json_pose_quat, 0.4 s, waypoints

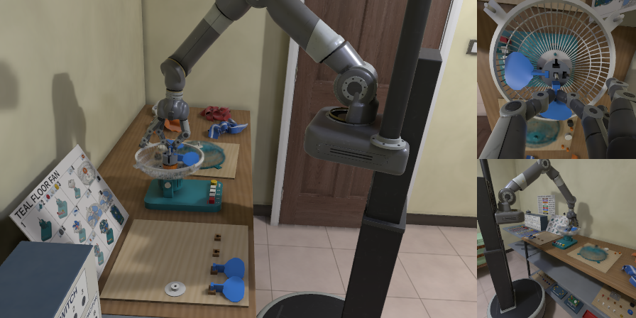R 671 28 208, 7 3 -100, 93 37 7, 0, tips 0 -14 175, 30 99 175, 0 8 177, -30 95 176. Base. Camera -50 1240 805, 32 -85 -42, -93 -37 6
{"arm": {"position": [0.671, 0.028, 0.208], "rotation": [0.019, 0.561, 0.827, 0.030], "gripper": 0.000, "thumb": [0.000, -0.014, 0.175], "index": [0.030, 0.099, 0.175], "middle": [0.000, 0.008, 0.177], "ring": [-0.030, 0.095, 0.176]}, "base": [0.000, 0.000, 0.000]}

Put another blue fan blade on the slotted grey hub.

{"arm": {"position": [0.673, 0.029, 0.200], "rotation": [0.018, 0.533, 0.845, 0.030], "thumb": [0.000, 0.008, 0.164], "middle": [0.000, -0.027, 0.156], "ring": [-0.030, 0.094, 0.176]}}
